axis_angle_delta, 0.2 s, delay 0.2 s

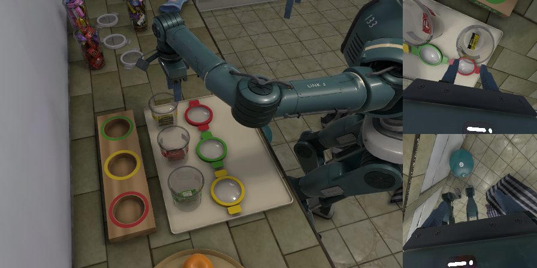R 371 -190 194, 0 0 -100, 0 -100 0, 110. L 545 330 138, -1 0 -100, 78 -63 -1, 48. Base. Camera 146 897 772, 31 -56 -77, -88 -48 0

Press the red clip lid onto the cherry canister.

right position: 0.0 0.0 0.0
left position: -2.5 -2.8 -0.6; rotation: 0.01 -0.01 1.00 17.3; gripper: 10.1
base: 0.0 0.0 0.0
